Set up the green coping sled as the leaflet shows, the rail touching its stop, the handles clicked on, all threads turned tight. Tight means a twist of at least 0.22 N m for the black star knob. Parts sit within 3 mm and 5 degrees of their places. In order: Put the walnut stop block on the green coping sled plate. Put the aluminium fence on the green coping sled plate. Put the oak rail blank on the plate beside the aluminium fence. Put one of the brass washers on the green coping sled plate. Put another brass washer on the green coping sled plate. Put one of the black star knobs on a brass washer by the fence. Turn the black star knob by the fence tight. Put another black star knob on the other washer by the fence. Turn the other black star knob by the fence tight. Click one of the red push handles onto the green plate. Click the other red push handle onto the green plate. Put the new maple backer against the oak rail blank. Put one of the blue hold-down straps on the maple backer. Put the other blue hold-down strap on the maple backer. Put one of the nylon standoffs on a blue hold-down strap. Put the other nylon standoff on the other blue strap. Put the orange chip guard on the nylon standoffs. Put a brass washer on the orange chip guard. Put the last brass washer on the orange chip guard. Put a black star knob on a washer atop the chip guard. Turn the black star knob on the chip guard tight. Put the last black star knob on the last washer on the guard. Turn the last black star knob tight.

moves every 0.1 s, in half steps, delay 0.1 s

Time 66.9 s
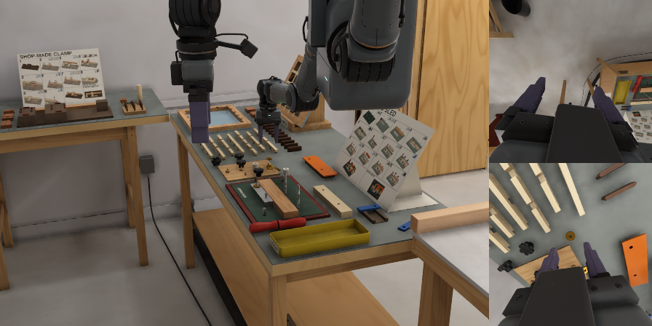C521 R522703824500600500600500503050e547635739 L482586509500600500497500600094e557507506

R500538500e501542498 L500538500e502540501
R500530500e499544497 L500530500e502536505
R500516500e499528497 L500514500e502522505
hold
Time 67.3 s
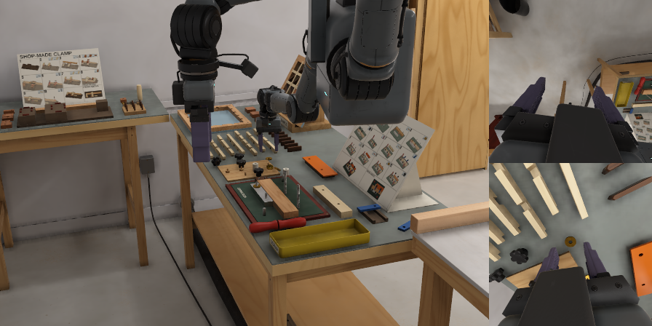C521 R522710824500600500600500503050e547643738 L482593509500600500497500600094e558515506

hold
hold
hold
R500504500 L500502500
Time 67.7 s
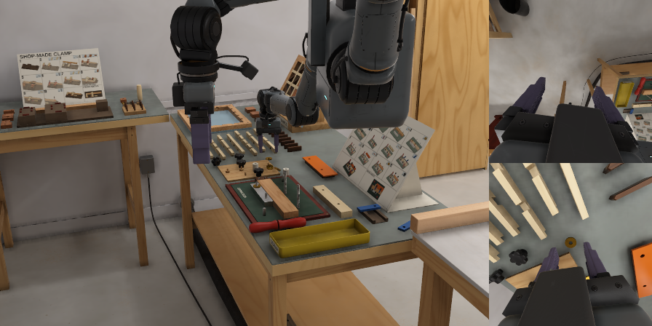C521 R522710824500600500600500503050e547643738 L482593509500600500497500600094e558515506

R501518503
R501532503500498500500
R499534502
R500528500
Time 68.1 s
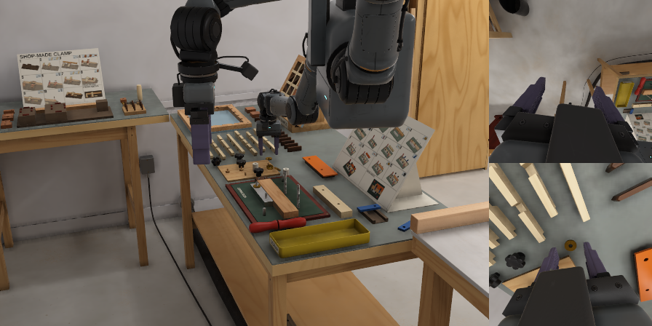C521 R522715825500600500600500504050e547641740 L482593509500600500497500600094e558515506

R500516500
hold
hold
R500500500502500501460
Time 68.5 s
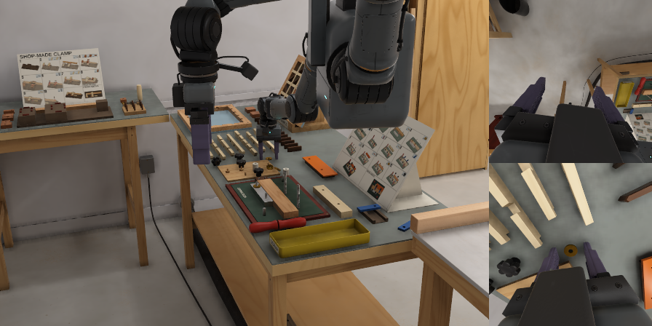C521 R522718825500600500600500504050e547641741 L482593509500600500497500600094e558515506

R500500500500500500460
R501502498500500500460
hold
hold
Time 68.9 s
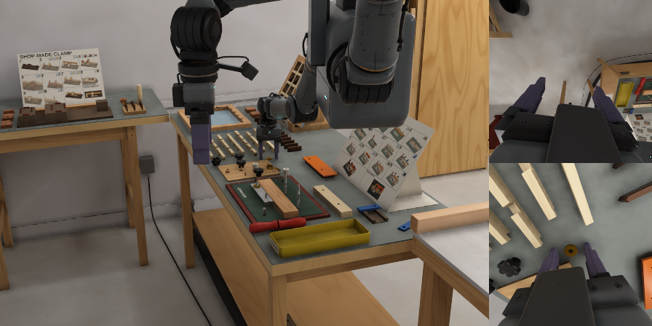C521 R522718825500600500600500504043e547641740 L482593509500600500497500600094e558515506

R500500500500500500464
hold
hold
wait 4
R500480500
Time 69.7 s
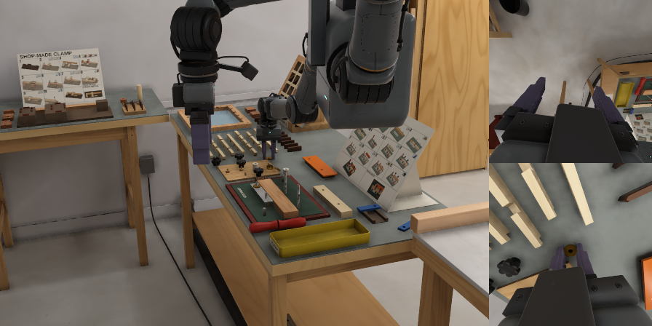C521 R522718825500600500600500504024e547641740 L482593509500600500497500600094e558515506

R499460493500504500500
R497454464500514500500
R498462430498524499500
R498478405498530499500
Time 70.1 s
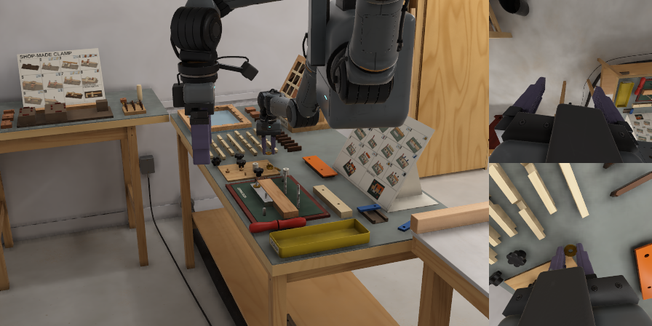C521 R521710820500600501600500497024e548648730 L482593509500600500497500600094e558515506

R497490400500534500500
R496496397498538499500
R497498395498538499500
R497498395498538499500
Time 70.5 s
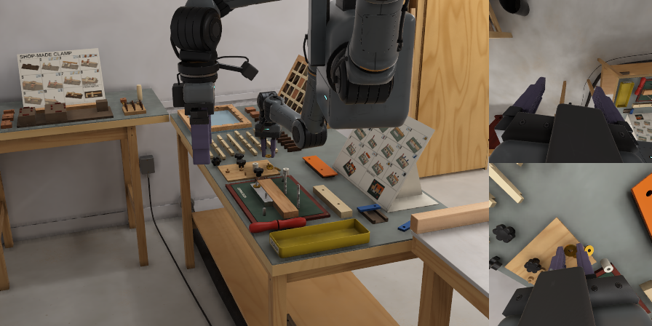C521 R521707797500600501596500470024e554657710 L482593509500600500497500600094e558515506

R497498395497536501500
R497496395499536502500
R497496395500538500500
R499496396498536499500
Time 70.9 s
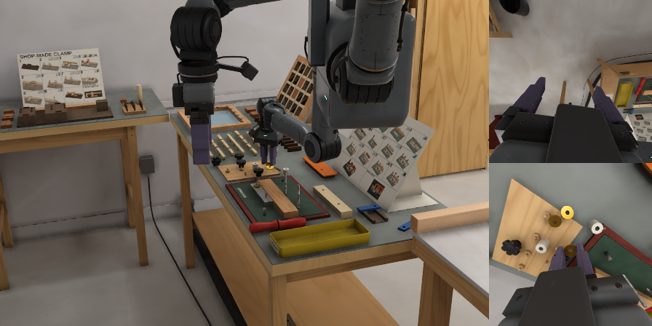C521 R520706774500600501584501445024e564660693 L482593509500600500497500600094e558515506

R498496398498536499500e554496436
R496496397499538502500e557490440
R497496395499538502500e566484452
R498496398500536500500e570482466
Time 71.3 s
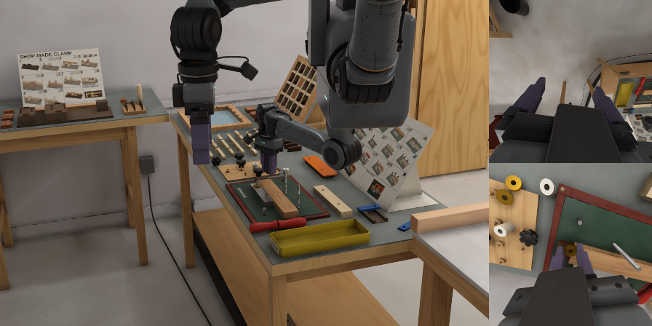C521 R520705751500600501564501423024e578657681 L482593509500600500497500600094e558515506

R496496397498536499500e571478476
R496496397497536501500e570476489
R496496401499534502500e567474503
R497498423500526500500e553478511
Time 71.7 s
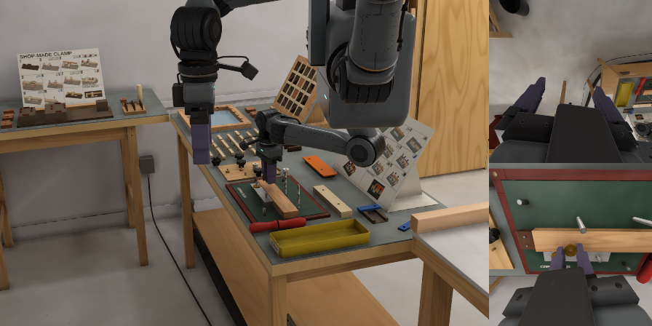C521 R519704728500600501541500409024e595652679 L482593509500600500497500600094e558515506

R497498448500518500500e532486513
R497498473499510502500e513494505
hold
hold
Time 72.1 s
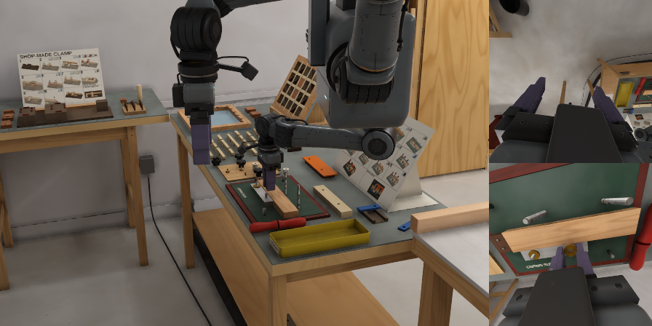C521 R519703718500600501529501404024e599650681 L482593509500600500497500600094e558515506

hold
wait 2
R502500501
hold
hold
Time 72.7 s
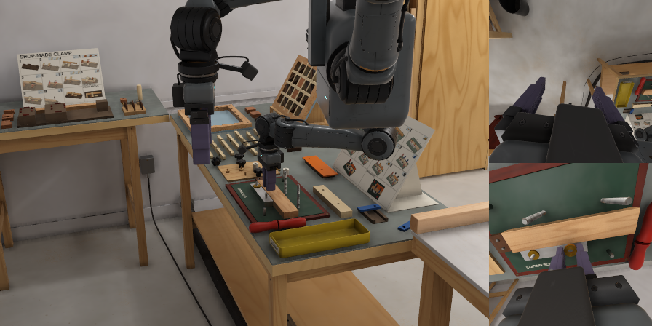C521 R519703718500600501530501404024e599650681 L482593509500600500497500600094e558515506

hold
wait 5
R491504492
R482508483498500499500
R485512487
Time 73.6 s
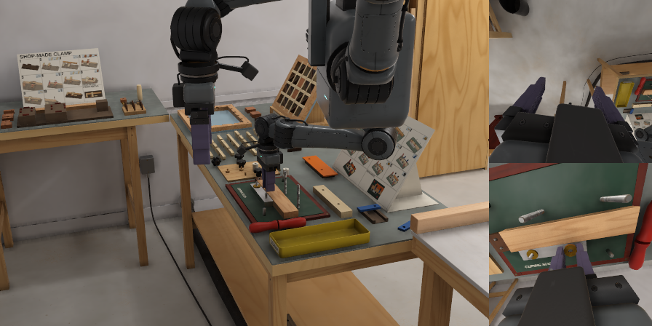C521 R517704716500600500529500404024e599650682 L482593509500600500497500600094e558515506

R492516493
R497516496
R498514499
hold
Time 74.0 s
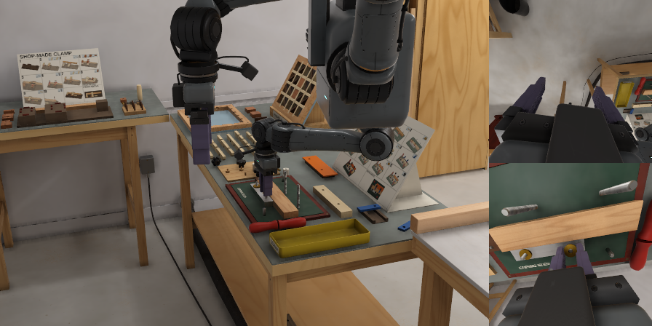C521 R516707715500600500530500404024e597651681 L482593509500600500497500600094e558515506

R502502501
hold
hold
R502508501
R502512501
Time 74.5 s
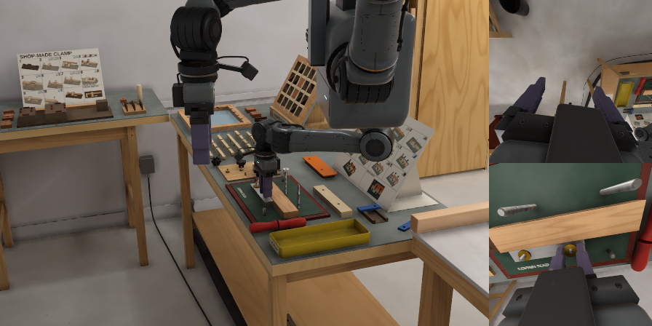C521 R516708715500600500530500404024e597651680 L482593509500600500497500600094e558515506

R502510501
hold
hold
hold
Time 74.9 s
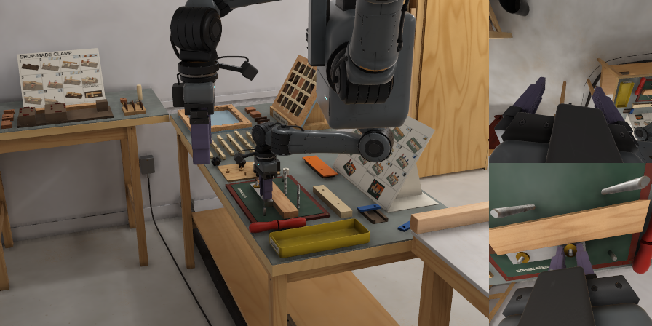C521 R516710715500600500529500404024e597651679 L482593509500600500497500600094e558515506

R502500501501500498514
hold
hold
hold
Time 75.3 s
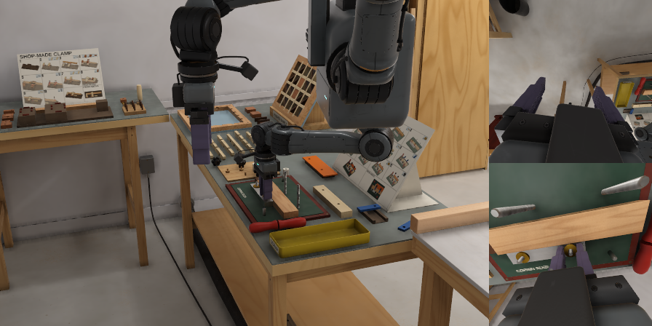C521 R516710715501600500530500404024e597651680 L482593509500600500497500600094e558515506

hold
hold
R497490501
R498472503
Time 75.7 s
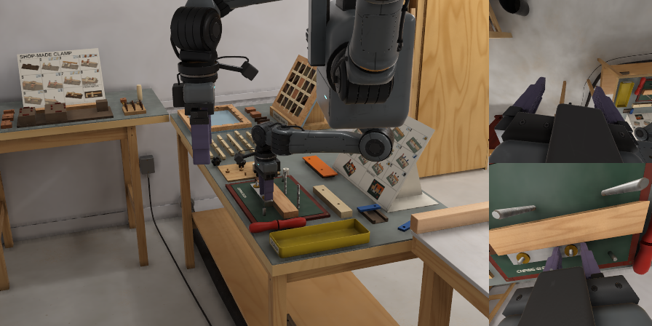C521 R516709715501600500529500404038e597651681 L482593509500600500497500600094e558515506

R489468524500496500500
R474478554500490500500
R461486579500488500520
R459494589500486500500
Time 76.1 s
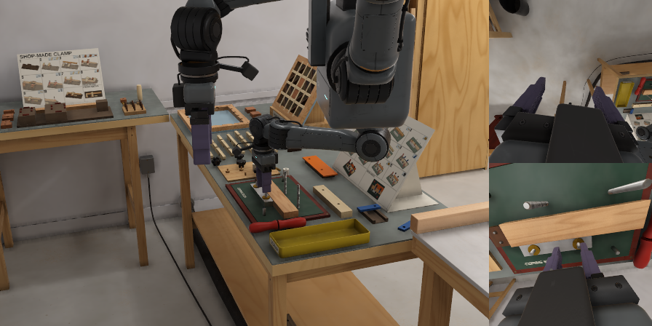C521 R512704724501600500534500406038e589655685 L482593509500600500497500600094e558515506

R459500589500484500500
R459502589500486500500
R458500591500486500500
R458500591502486501500
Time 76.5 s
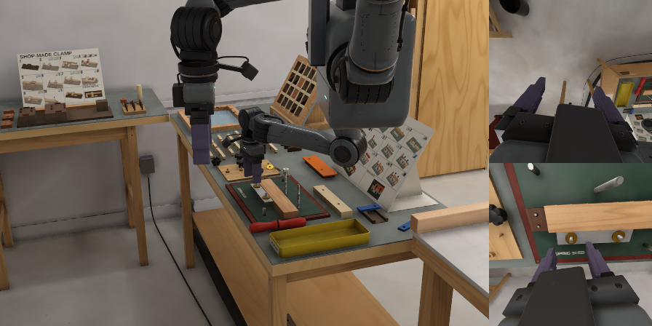C521 R503704744501600499544499410058e571659692 L482593509500600500497500600094e558515506

R459500589502486501500
R461500590500486500500
R458500591500484500500
R459500589502484501500
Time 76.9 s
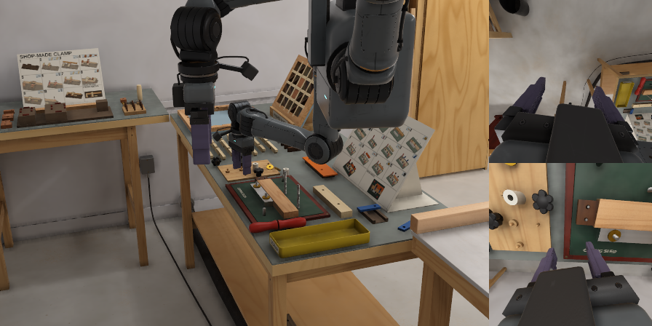C521 R493704764501600499554499416058e554658703 L482593509500600500497500600094e558515506

R460500588502486501500
R459500589503486499500
R458500591503486499500
R461500590502486501500
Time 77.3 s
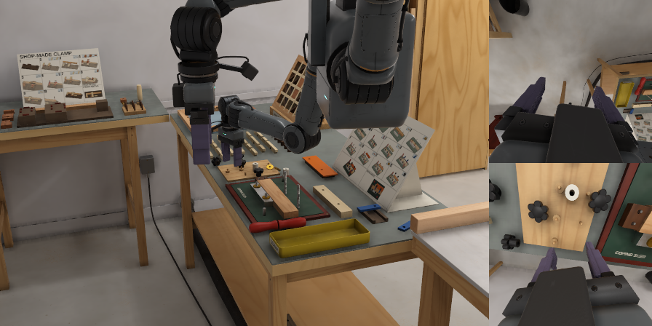C521 R484704784501600500564499423058e539652717 L482593509500600500497500600094e558515506

R460500588502486501500
R459500589502486501500
R466504573500488500500
R481514542500492500500
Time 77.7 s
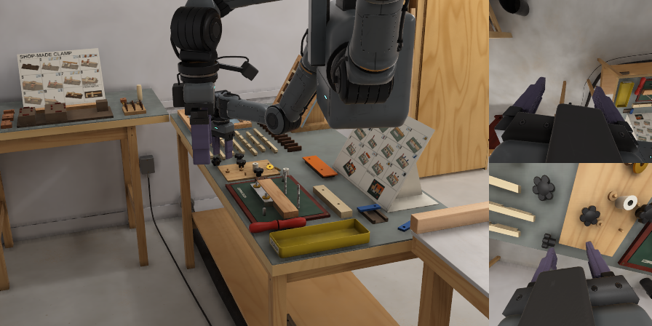C521 R475704804501600500571499430058e527640732 L482593509500600500497500600094e558515506

R493520517502496501500
R497514505
R498504503
hold
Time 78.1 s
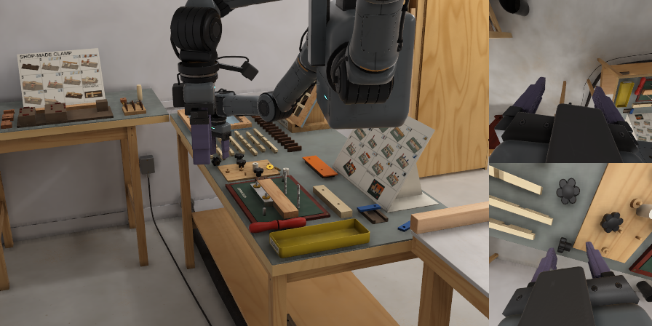C521 R473707807500600500573500432058e525637735 L482593509500600500497500600094e558515506

hold
hold
hold
R500500500500460500500
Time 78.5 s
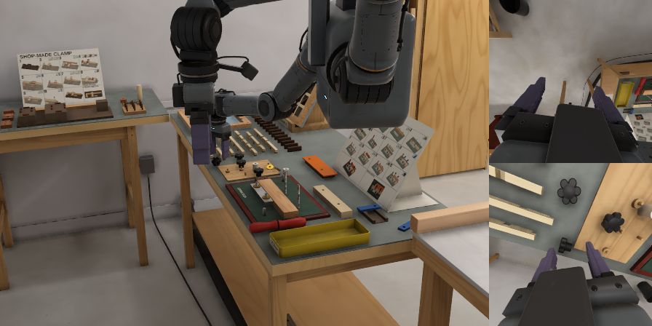C521 R473707808500600500573500432058e525637735 L482593509500600500497500600094e558515506

R500500500500422500500
R502500501500410500500
R502500501500408500500
R500500500498410499500
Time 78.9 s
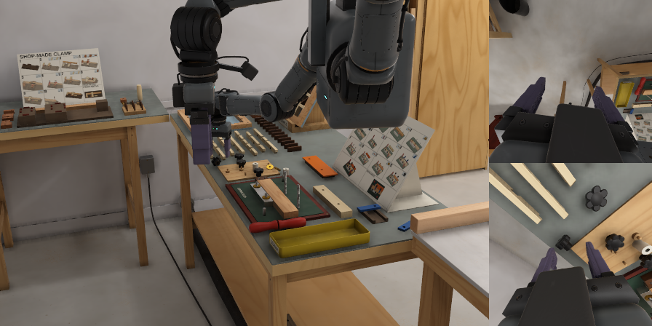C521 R473707808500600501600500491058e528637736 L482593509500600500497500600094e558515506

R497500501498416499500e508486523
R492500507500448500500
R490500513
R486498513
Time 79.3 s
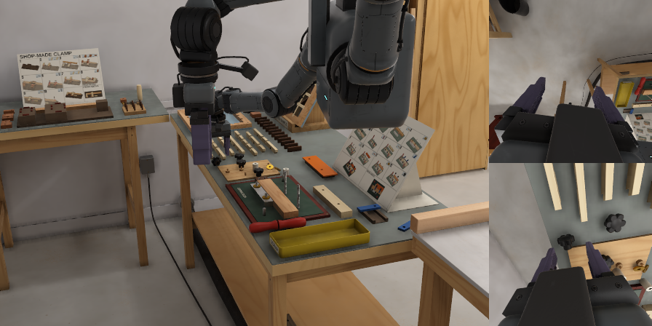C521 R472707809501600500595499531058e527633741 L482593509500600500497500600094e558515506

R489498512
R493500508
hold
hold
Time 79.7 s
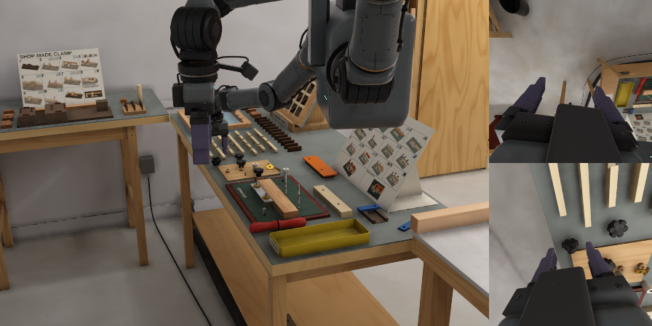C521 R470707811501600500595499530058e525630743 L482593509500600500497500600094e558515506

hold
R500504500 L500504500
R500516500e499514502 L500518500e500516500
R499532502e499532502 L500534500e500532500
R502540501e500542500 L500540500e500542500
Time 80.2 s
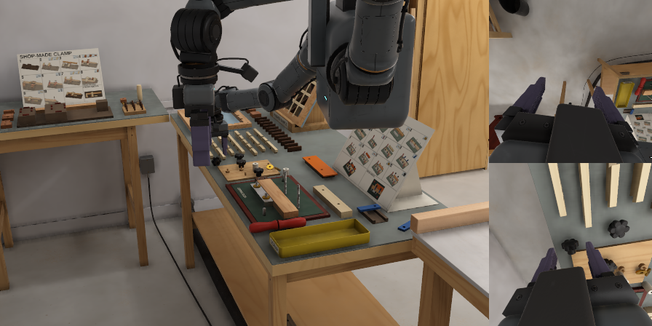C521 R470710811501600500595499530058e525633744 L482596509500600500497500600094e558518506

R500536500e502542501 L500536500e501538503
R500526500e500530500 L500526500e501528503
hold
hold
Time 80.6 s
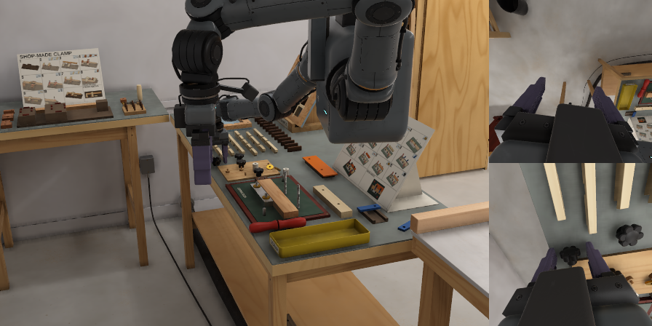C521 R471717811501600500595499530058e525640744 L482603509500600500497500600094e558524506

hold
R500502500
hold
hold
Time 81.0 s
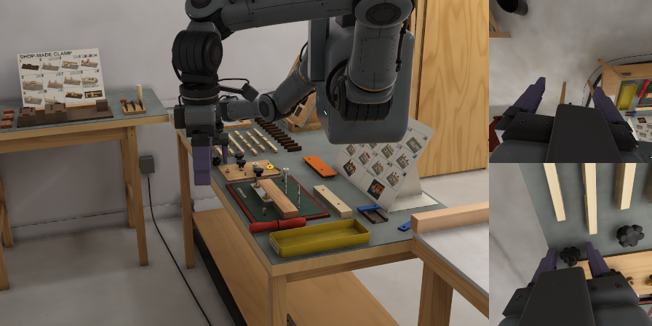C521 R470717811501600500595499530058e525639744 L482603509500600500497500600094e558524506

R497502501500498500500
R496502503499496502460
R497500501499498502460
R500502500500500500460
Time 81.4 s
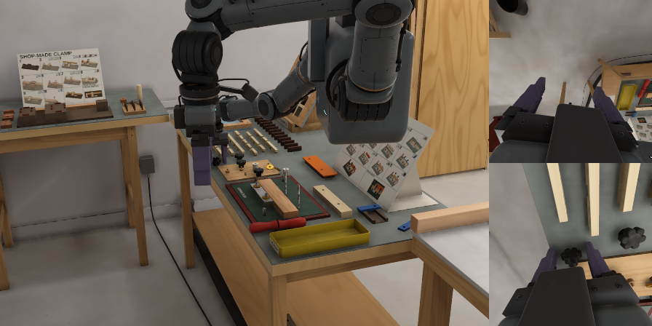C521 R470717811500600500595500532058e525639744 L482603509500600500497500600094e558524506

hold
R500500500
R500498500500500500460
R500500500500500500490
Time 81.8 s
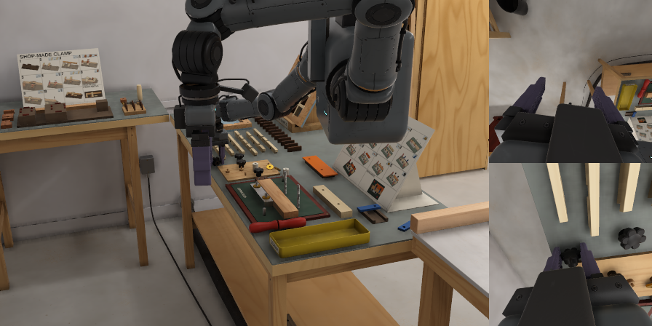C521 R470717811500600500595500532037e525639744 L482603509500600500497500600094e558524506

R500500500500500500490
R500500500500500500490
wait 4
R500488500
R503476499
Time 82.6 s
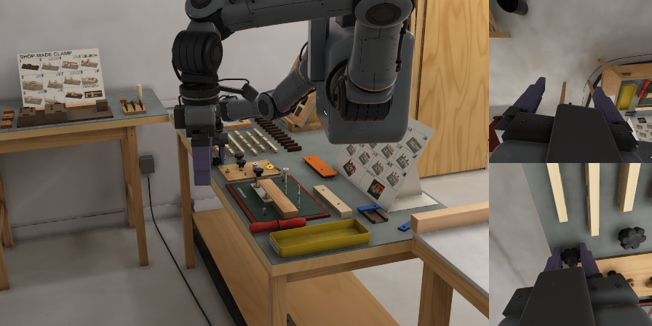C521 R470717811500600500595500532036e525639744 L482603509500600500497500600094e558524506

R510476494
R516482493500494500500
R513492493500456500500
R504498497500418500500
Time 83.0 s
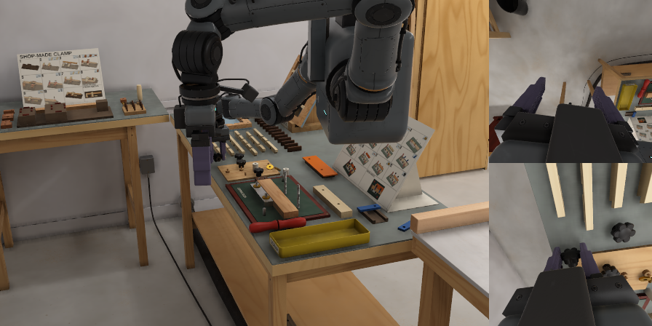C521 R472712810500600500592500538036e528643742 L482603509500600500497500600094e558524506

R499498502498402499500
R499500502498398499500
R500500500500398500500
R500500500500400500500
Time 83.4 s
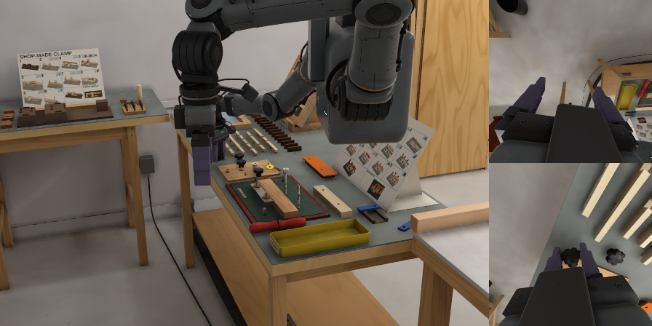C521 R472712810500600500541500591036e529637748 L482603509500600500497500600094e558524506

R500498500500400500500
R500498500500400500500
R500500500498400499500
R500500500498400499500
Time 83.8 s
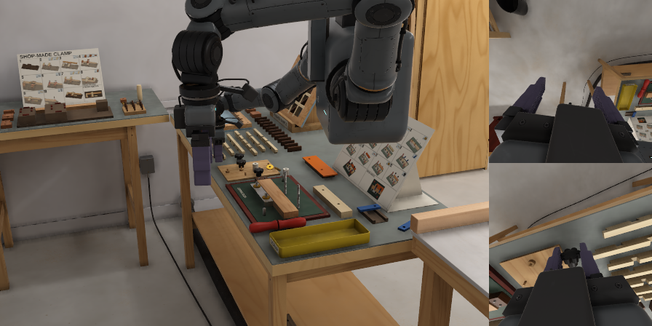C521 R472712810500600501465500594036e527630753 L482603509500600500497500600094e558524506

R499498502500398500500
R500500500500398500500
R500500500500398500500
R500498500500400500500
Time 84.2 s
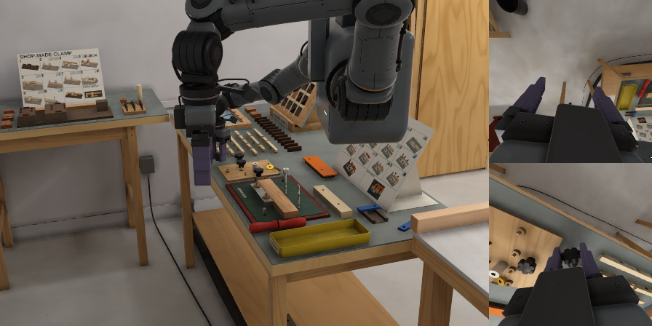C521 R472712810500600500409500541036e526625755 L482603509500600500497500600094e558524506

R500500500500400500500e494490503
R500502500500406500500
R500512500500442500500
R500522500
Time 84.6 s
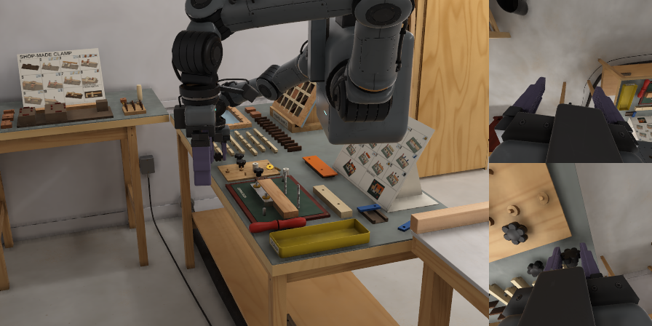C521 R472713810500600500404500472036e524622756 L482603509500600500497500600094e558524506

R498524499500498500500
R500518500
hold
hold
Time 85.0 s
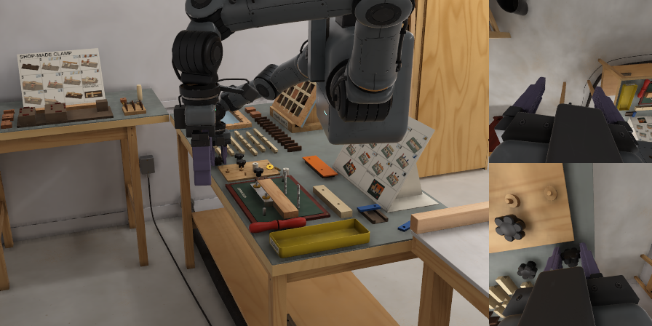C521 R472717810500600500405500468036e523623755 L482603509500600500497500600094e558524506

hold
R500500500500500500525
hold
hold
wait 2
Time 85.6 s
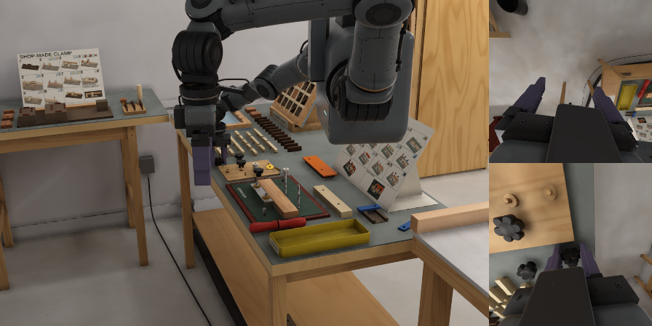C521 R472717810500600500405500469046e523623755 L482603509500600500497500600094e558524506

hold
hold
hold
R500496500
R500486500
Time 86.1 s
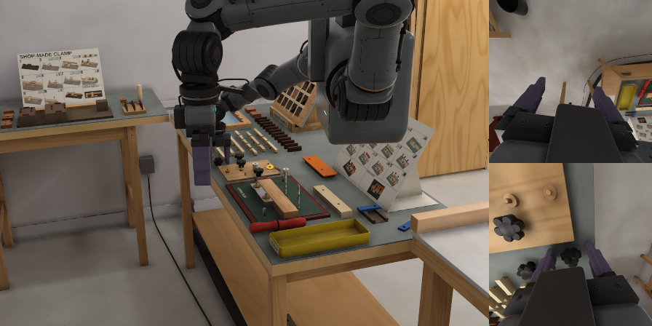C521 R472717810500600500405500469061e523623755 L482603509500600500497500600094e558524506

R499472502
R501460503
R502460501
R501468498
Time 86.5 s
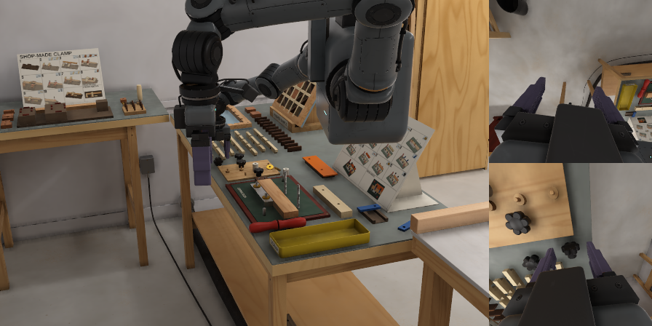C521 R472709810500600501405500469061e525622757 L482603509500600500497500600094e558524506

R499480497498522499500
R498492499500564500500
R498500499500594500500
R503502499500602500500e507520492
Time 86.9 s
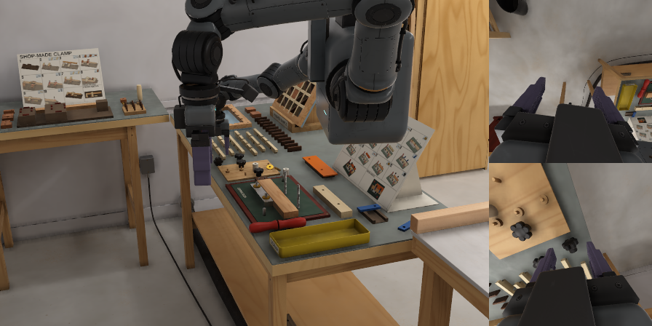C521 R472707810500600500401500510061e526622757 L482603509500600500497500600094e558524506

R500500500499602502500
R501500498500602500500
R500500500500602500500
R500502500500600500500
